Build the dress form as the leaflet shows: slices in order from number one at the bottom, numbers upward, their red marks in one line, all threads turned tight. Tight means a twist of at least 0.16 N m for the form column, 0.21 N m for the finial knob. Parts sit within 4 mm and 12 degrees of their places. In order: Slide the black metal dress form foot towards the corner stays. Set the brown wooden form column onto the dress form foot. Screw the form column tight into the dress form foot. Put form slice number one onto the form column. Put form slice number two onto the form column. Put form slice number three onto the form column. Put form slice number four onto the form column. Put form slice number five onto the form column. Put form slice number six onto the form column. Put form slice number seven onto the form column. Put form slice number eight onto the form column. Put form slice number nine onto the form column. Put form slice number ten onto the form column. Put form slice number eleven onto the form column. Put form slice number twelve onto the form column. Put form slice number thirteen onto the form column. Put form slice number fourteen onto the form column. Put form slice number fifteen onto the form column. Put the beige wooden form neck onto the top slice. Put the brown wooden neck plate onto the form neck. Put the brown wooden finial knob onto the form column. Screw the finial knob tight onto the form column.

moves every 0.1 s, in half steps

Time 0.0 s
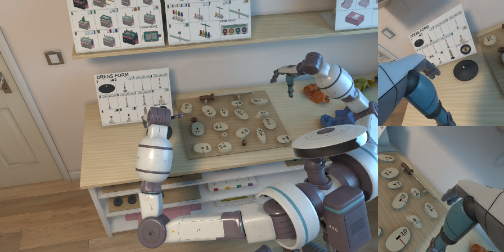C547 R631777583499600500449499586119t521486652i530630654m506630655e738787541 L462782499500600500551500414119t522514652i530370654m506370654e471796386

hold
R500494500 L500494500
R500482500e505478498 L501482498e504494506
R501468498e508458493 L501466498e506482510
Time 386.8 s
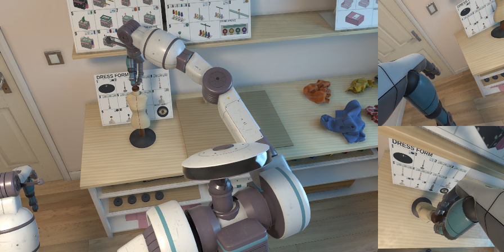C547 R438738544496585447519553583018t522538653i534575655m509576654e531697488 L355763409500600500538500407119t522514652i530370654m506370654e384791311

R513502492501604498500e534454494
R511502491501604498500e532472500
R510502491501602498500e527480501
R508504488501602498500e521482501
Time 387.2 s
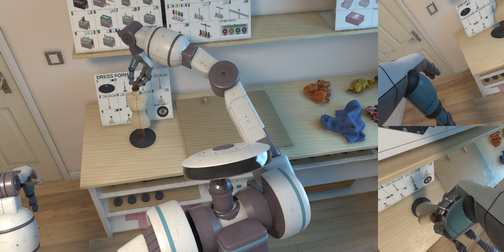C547 R439738543458585468575553540018t522538653i534575655m509576654e537689488 L355763409500600500538500407119t522514652i530370654m506370654e385791311

R504502487501590498500e513486498
R501502490499552497500e506492496
hold
hold
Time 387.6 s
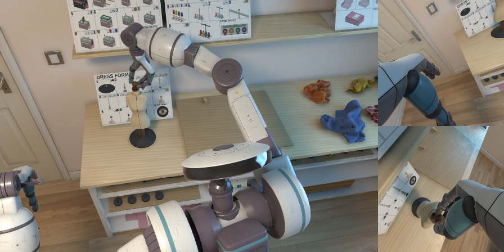C547 R439738542448585488585553505017t523538653i534575655m509576654e540687488 L355763409500600500538500407119t522514652i530370654m506370654e384791311

hold
R498502499500496500500t500509498i499495499m500496499
R498502499500494500500t500502500i500499500m500499500
R498504499501488498500t500499500i500501500m500501500
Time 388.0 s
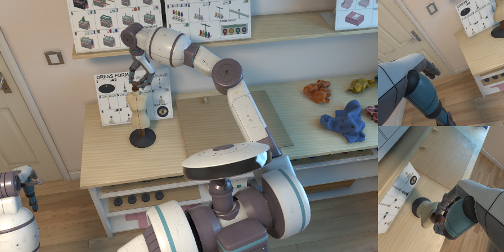C547 R439738543448585487585553506018t523538653i534576655m509576654e540687488 L355763409500600500538500407119t522514652i530370654m506370654e384791311

R497504501501476498500
R496502505501452498500t500500499i500501500m500501500
R495500509503428499500t500500499i500501500m500502500
R490500509504412499500t500497500i500503500m500504500e484506497
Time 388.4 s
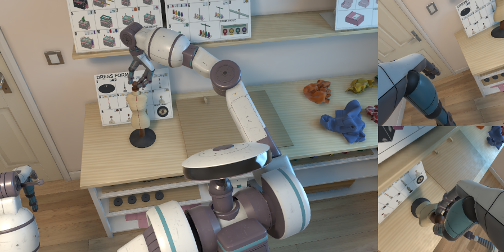C547 R439738543454585475581552527022t523535653i534578655m509577654e538689488 L355763409500600500538500407119t522514652i530370654m506370654e384791311

R489500509507402498500t499493500i499510499m500508500e489504494
R487498506510396501500t499493500e498502499
R487498502509396503500t499497500i500505499e509502503
R489498501509396505500t499501500m500502500e514504509
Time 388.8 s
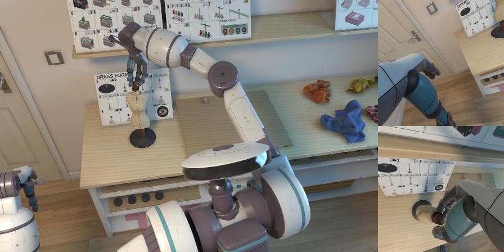C547 R438738543480587455543549576037t522529653i533587655m509585654e536690488 L355763409500600500538500407119t522514652i530370654m506370654e384791311

R489498501507396504500e509510510
R490500499505396504500i500499500e505516510
R491498497503398505500e501516509
R491500495501398504500e493522508
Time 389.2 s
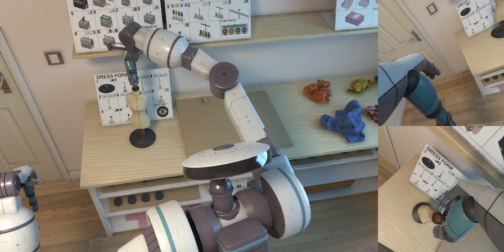C547 R437738543513589456477546586035t521530653i534586654m509586654e536693489 L355763409500600500538500407119t522514652i530370654m506370654e384791311

R492502493499396502500e482526502
R494500494500396500500e473522497
R494500492498398499500e471526492
R497500491498398499500e469522492
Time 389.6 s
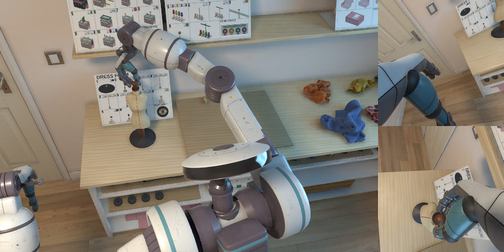C547 R437738542541589480420546539035t521530653i533585654m509586654e532698489 L355763409500600500538500407119t522514652i530370654m506370654e384791311

R499500491498404499500e470518490
R499500496500440500500
R501502498500478500500
hold
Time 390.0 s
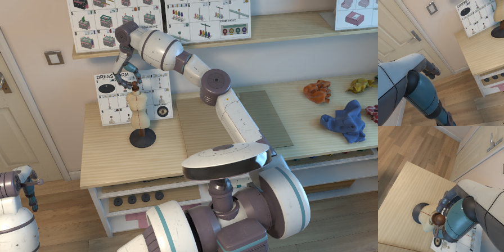C547 R437738542545589501411545500035t521530653i533585654m509586654e528700488 L355763409500600500538500407119t522514652i530370654m506370654e384791311

hold
R499500502t500502500m500499500
R499500504498502499500t500505500i500496500m500496500
Rt500505500
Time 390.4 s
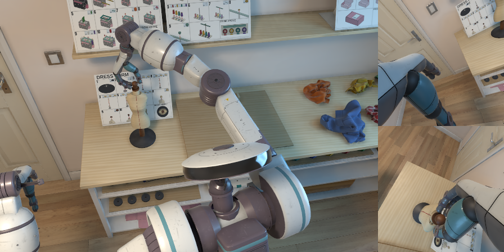C547 R437738542545589500411545500032t521532653i533585654m509585654e527701488 L355763409500600500538500407119t522514652i530370654m506370654e384791311

R501500503500504500500t500505500i500496500m500496500
R502500501500504500500t500504500i500496500m500496500
R502500501500504500500t500499500i500496500m500496500
R500500500500504500500i500496500m500496500
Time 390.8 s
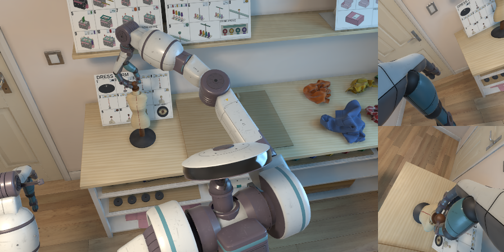C547 R437738543545589499411545502023t521536653i534579654m509579654e527701488 L355763409500600500538500407119t522514652i530370654m506370654e384791311

R499500502500506500500i500501500m500495500
R499500502500508500500t500504500i500499500m500499500
R502500501500510500500t501510498i500497499m500498498
R502500501500520500500t501511497i499496499m500497498
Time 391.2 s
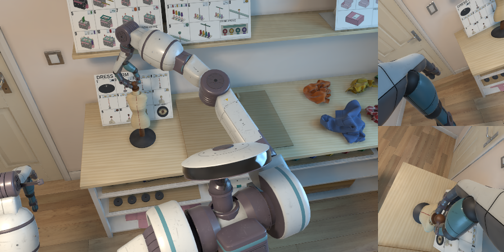C547 R437738543545589496411546507021t521537653i534578654m509578654e528700488 L355763409500600500538500407119t522514652i530370654m506370654e384791311

R501500503500536500500t501508498
R501500504500556500500t501508498i499496499
R502500507502574501500m500495498e527480507
R506498508502590501500t502510497i499495498
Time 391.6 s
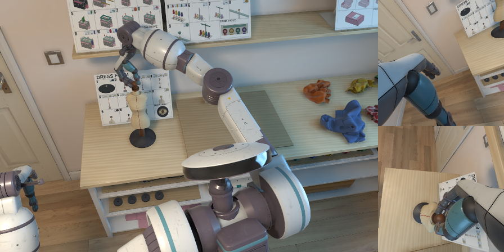C547 R437738543542589482418546533020t521538653i533578654m509577654e531699489 L355763409500600500538500407119t522514652i530370654m506370654e384791311

R508498507502598501500t502512497i499495498m500495498
R509498505501604503500i499494498e535472508
R509498503499606502500t502512497m500494498e532466500
R510498501500604500500e520470496
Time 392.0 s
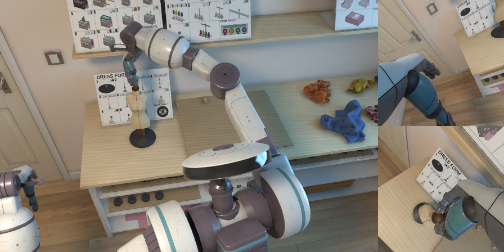C547 R438738543520589459460546580020t521538653i533578654m509577654e538693490 L355763409500600500538500407119t522514652i530370654m506370654e384791311

R511498499502604501500e516472497
R509498499502604501500e513474494
R509498497500606500500e503478491
R508498494500606500500e495480490
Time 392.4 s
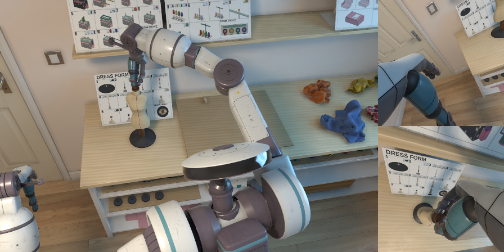C547 R438738543481589458534546582019t521538653i534578654m509577654e541688489 L355763409500600500538500407119t522514652i530370654m506370654e384791311

R507498492501604498500e490482486
R505498491501604498500e484486486
R503498491501604498500e477494486
R503498491500604500500e473494487
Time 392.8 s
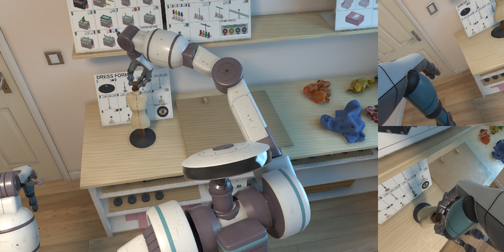C547 R438738542457589483582546535019t522538653i534578654m509577654e539685487 L355763409500600500538500407119t522514652i530370654m506370654e384791311

R501498490498598499500e473498485
R501498492498562499500
R501498496499524497500
hold
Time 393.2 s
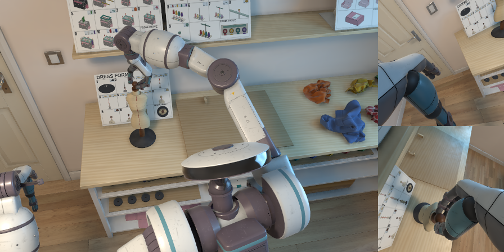C547 R438738542454589503589546494019t522538653i534578654m509577654e536684485 L355763409500600500538500407119t522514652i530370654m506370654e384791311

hold
R501498503500496500500t501509498i499495499m500496499
R501498504500492500500t500503500i500498500m500499500
R501498504500486500500t500499500i500501500m500501500
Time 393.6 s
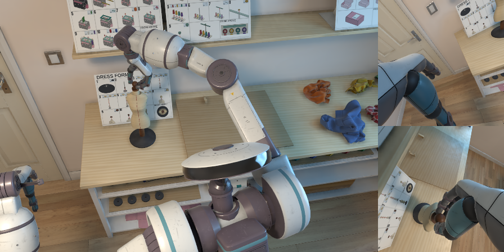C547 R438738542454589502589546496020t522538653i534579654m509577654e535685485 L355763409500600500538500407119t522514652i530370654m506370654e384791311

R501500504500478500500
R500500506500456500500t500499499m500501499
R499500508500430500500t500499500i500501500e517498506
R497500509500408500500t500497500i500503500m500503500e521500507
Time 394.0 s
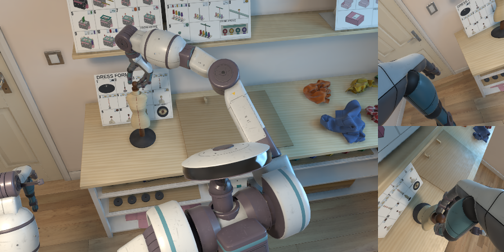C547 R438738543455589491587546517023t522536653i534580654m509579654e537685486 L355763409500600500538500407119t522514652i530370654m506370654e384791311

R495500509502396501500t500494500i500505500m500507500e520502511
R491500508502392501500m500508500e516512514
R490500505500390500500t500497500m500504500e513518513
R491502503499390502500i500501500e508520515
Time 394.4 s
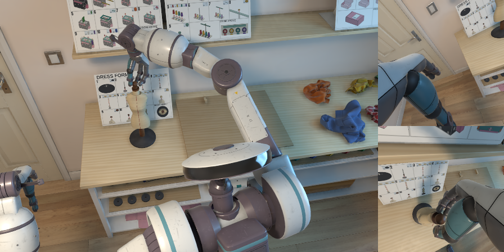C547 R438738543478589460545545577035t521531653i534585654m509587654e539688488 L355763409500600500538500407119t522514652i530370654m506370654e384791311

R489502502499390502500e503520509
R489500501499392502500e495524509
R489502496499392502500e489526507
R489502494499390502500e484526505
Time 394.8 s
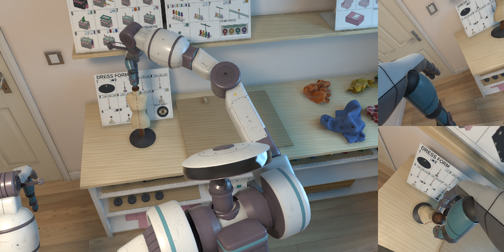C547 R437738543513589456476546585035t521530653i534585654m509586654e537693490 L355763409500600500538500407119t522514652i530370654m506370654e384791311

R489502494500390500500e477526499
R492500493500390500500e472526497
R495500490500390500500e472524497
R499502489498390499500e468524494
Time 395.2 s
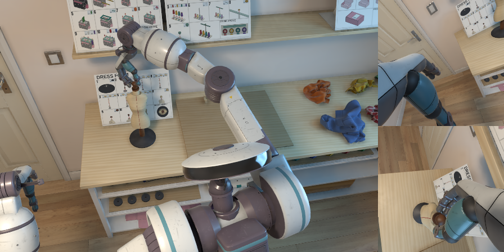C547 R437738542538589475426546549035t521530653i534585654m509586654e532698489 L355763409500600500538500407119t522514652i530370654m506370654e384791311

R499500491498398499500e470520488
R498502493498436499500
R499500497498476499500
hold
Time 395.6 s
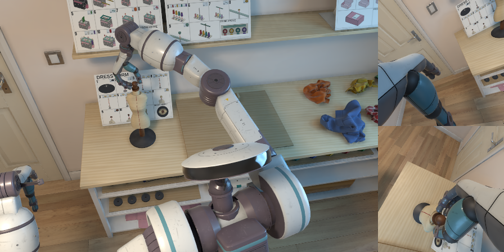C547 R437738542546589500411546500035t521530653i534585654m509586654e528701488 L355763409500600500538500407119t522514652i530370654m506370654e384791311

hold
R501500503500502500500t500501500i500499500m500499500
R501500504t500504500i500496500m500496500
R501500504500504500500
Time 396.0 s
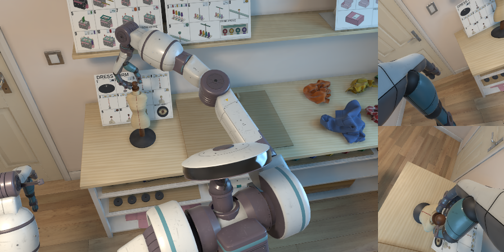C547 R437738542546589500411546500034t521531653i534585654m509586654e527701488 L355763409500600500538500407119t522514652i530370654m506370654e384791311

Rt500504500i500496500m500496500
R500500500500504500500t500503500i500496500m500496500
R500500500502504501500t500503500i500496500m500496500
R500500500502504501500t500503500i500496500m500496500
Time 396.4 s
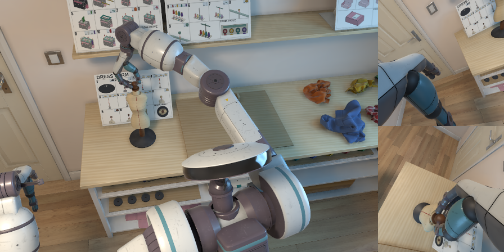C547 R437738543546589499411546503023t522536653i534579654m509580654e528701488 L355763409500600500538500407119t522514652i530370654m506370654e384791311

R500500500500504500500t500498500i500496500m500496500
R499500502500508500500t500499500i500499500m500501500
R499500502500512500500t500505499i499498499m500498499
R503498503500522500500t501512497i499497498m500497498
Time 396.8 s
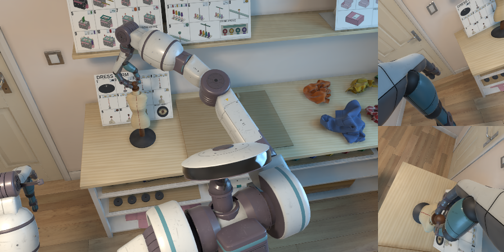C547 R437738543546589496411546508023t521535653i534577655m509578654e528701488 L355763409500600500538500407119t522514652i530370654m506370654e384791311

R503498503500534500500t501511498
R503500505500554500500i499496499m500496499e520488504
R504500508500574500500i499495499m499495498
R506500508502590501500t502510498i499494499
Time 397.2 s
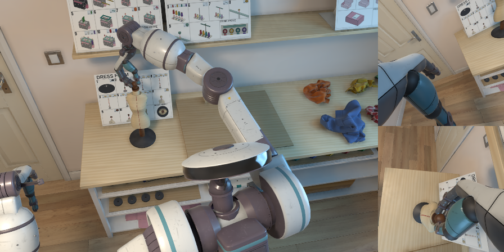C547 R437738543541589479421546540020t521538653i534578654m509579654e531699489 L355763409500600500538500407119t522514652i530370654m506370654e384791311

R508500507502600501500t502511497i499493498m500493498e537476508
R509500505501604503500i499493498m500494498e536468506
R509500503501604503500e534466501
R510500501502604501500e526472498
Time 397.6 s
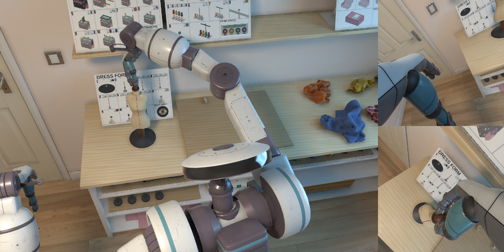C547 R438738543516589457468546583019t521538653i534577654m509578654e538693490 L355763409500600500538500407119t522514652i530370654m506370654e384791311

R511500499500606500500e518474496
R511500498500606500500e510476495
R510500495500604500500e505476491
R508500494501604498500e496480486
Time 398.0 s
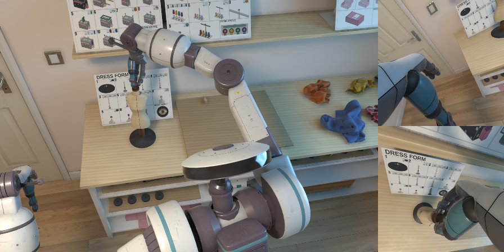C547 R438738543486589456527546584019t522538653i534578654m509577654e541688489 L355763409500600500538500407119t522514652i530370654m506370654e384791311

R507498492501604498500e490482486
R506498489501604498500e485488487
R506498489501604498500e482490485
R504498489501604498500e473494485
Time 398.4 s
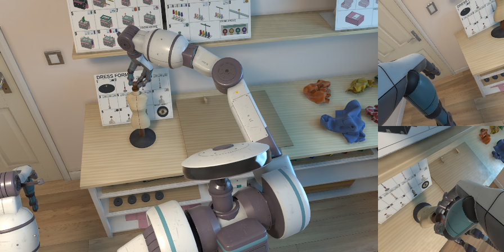C547 R439738542457589482581546535019t522538653i534578654m509577654e539685487 L355763409500600500538500407119t522514652i530370654m506370654e384791311

R501498490501598498500e473498487
R501498492499562497500e480504491
R499498496498524499500e489502496
hold
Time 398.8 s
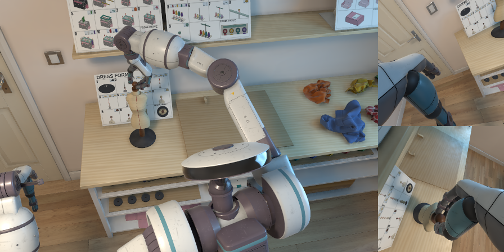C547 R438739542454589503589546494019t522538653i534578654m509577654e536685485 L355763409500600500538500407119t522514652i530370654m506370654e384791311

hold
R502498501500496500500t500508498i499494499m500497499
R501498503500494500500t500503500i500498500m500499500
R501498504501486498500t500499500i500501500m500501500
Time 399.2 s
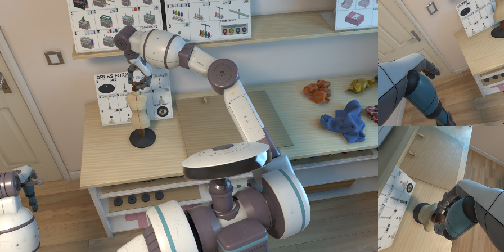C547 R438738542454589502589546495020t522538653i534578655m509577654e536685485 L355763409500600500538500407119t522514652i530370654m506370654e385791311

R501500504501476498500
R500500506500454500500i500501499m500501499
R497500508500430500500t500499500e515500507
R497500509500410500500t500497500i500503500m500503500e516502508
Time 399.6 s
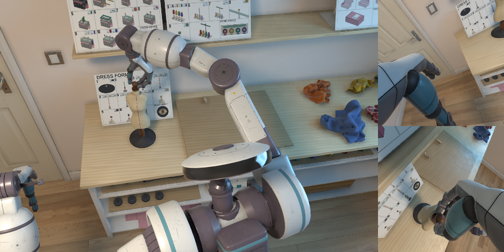C547 R438738543456589488586546524023t522536653i534580654m509579654e537685486 L355763409500600500538500407119t522514652i530370654m506370654e385791311

R493500508500398500500t500493500i500506500m500506500e516506510
R493502508500392500500t500494500m500507500e515512513
R492500506500390500500t500497500m500504500e511514512
R491502503499390502500e508518513
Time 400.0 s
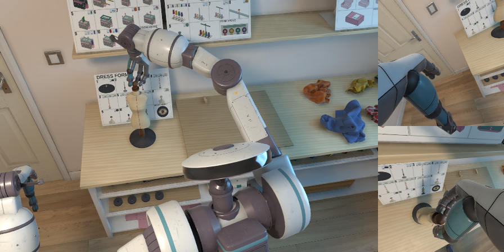C547 R438738543478589460545545577035t522530653i534585654m509586654e539688488 L355763409500600500538500407119t522514652i530370654m506370654e384791311

R489500502499390502500e503520509
R489500501501390503500e496522511
R489502496499390502500e492524506
R489500494499392502500
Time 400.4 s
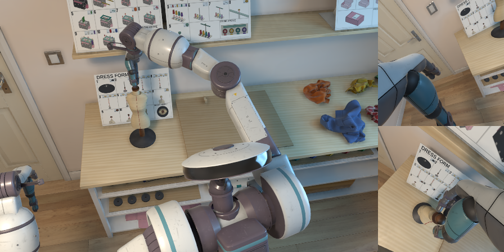C547 R437738543513589456476546585035t522530653i534585654m509586654e537692489 L355763409500600500538500407119t522514652i530370654m506370654e384791311

R491502495499392502500
R494502494500390500500
R495500490500390500500e470522496
R496500488498390499500e468516487
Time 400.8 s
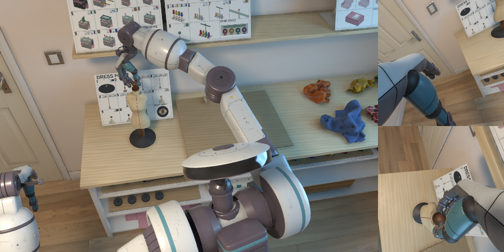C547 R437738542540589479422546542035t522530653i534586654m509586654e532698490 L355763409500600500538500407119t522514652i530370654m506370654e384791311

R499500489498398499500
R498502493498434499500
hold
hold
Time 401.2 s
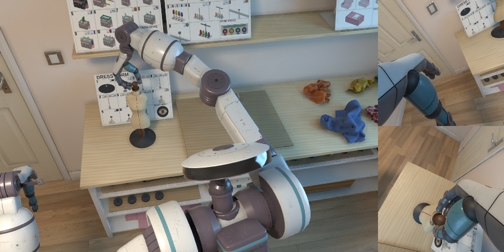C547 R437738542546589500411546500035t522530653i534586654m509586654e528701488 L355763409500600500538500407119t522514652i530370654m506370654e384791311

hold
R501500503t500502500i499499500
Rt500505500i499496500m500496500
R499500504500502500500
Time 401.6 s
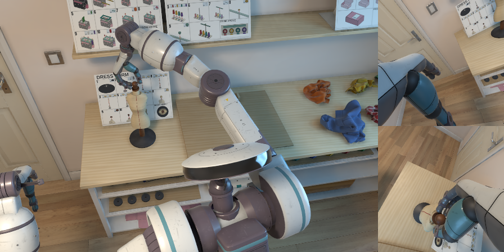C547 R437738542546589500411546500032t522532653i533584654m509585654e527701488 L355763409500600500538500407119t522514652i530370654m506370654e384791311

R499500502500504500500t499504500i500496500
R500500500500504500500t499503500i500496500m500496500
R502500501502504501500t500503500i500496500
R500500500502504501500t500498500i500496500m500496500
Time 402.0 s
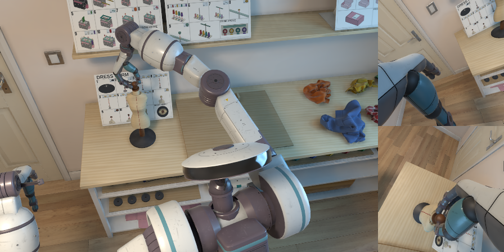C547 R437738542546589499411546503023t521536653i533579654m509580654e528701488 L355763409500600500538500407119t522514652i530370654m506370654e384791311

R500500500500506500500i500496500m500496501
R499500502500508500500i500501500
R501500503500512500500t500504500i500499500m500500499
R501498503500520500500t501510498i500497499m500499498
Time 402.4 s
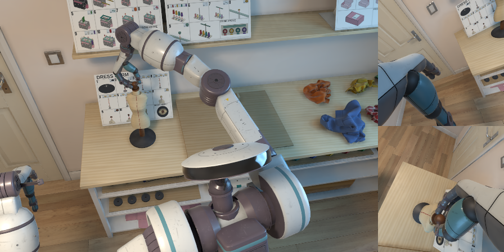C547 R437739543545589496411546508023t521535653i533578655m509577655e528701488 L355763409500600500538500407119t522514652i530370654m506370654e384791311

R503498503500534500500t501513497i499494498m500497498
R503500505500554500500t501508498i499496499m500497499e520488504
R504500508500574500500t502508498i499495498m500495498
R506500508502590501500t502510498i499494499e533476507
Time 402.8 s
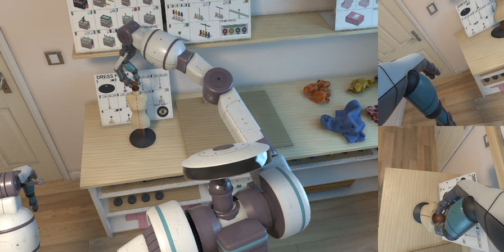C547 R437738543541589479421546540020t521538653i534578654m509578654e531699489 L355763409500600500538500407119t522514652i530370654m506370654e384791311

R508500507502600501500t502511497i499493498m500494498e538472506
R509498505501604503500t502512497e536470506
R509500503501604503500i499493498e532474505
R512500502502604501500e523474501
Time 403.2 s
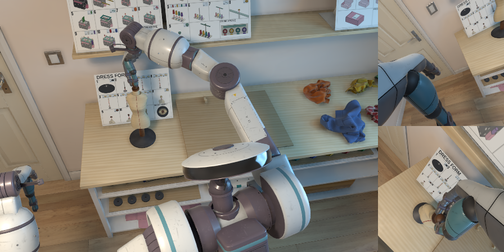C547 R438738543516589457468546583019t521538653i534577655m509578654e538693490 L355763409500600500538500407119t522514652i530370654m506370654e384791311

R511498499500606500500e516474495
R509498497500606500500e511474493
R510500495501604498500e504476489
R508500494501604498500e498480487
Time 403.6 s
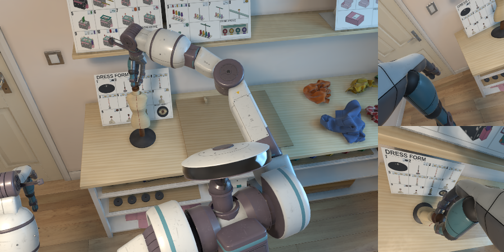C547 R438739543482589458535546582019t522538653i534577655m509578654e541688489 L355763409500600500538500407119t522514652i530370654m506370654e384791311

R509498492501604498500e492484487
R508498490501604498500e485486487
R504500489501604498500e480490485
R502498488501604498500e476494483
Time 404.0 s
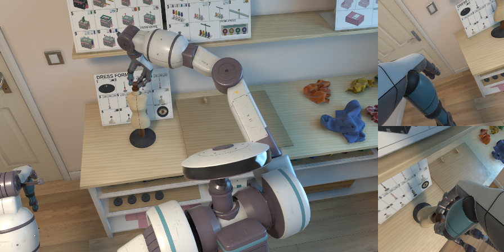C547 R439739542457589482582546535019t522538653i534577655m509577654e539685487 L355763409500600500538500407119t522514652i530370654m506370654e384791311

R502498488500598500500e474498489
R501498492498562499500e480500491
R501498496499524497500e487502496
hold
